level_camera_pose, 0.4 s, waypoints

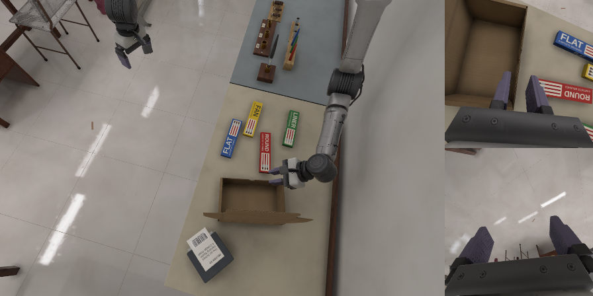R -284 634 647, -4 100 -4, -59 -6 -81, 94. L 224 800 245, -69 72 4, 5 0 100, 28. Base. Camera 923, 4 91 41, 100 -4 0
R429659412496600496441494419094 L556700311431572504505500600028 B500500500

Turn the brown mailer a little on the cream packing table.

L553713312436576504505500600028
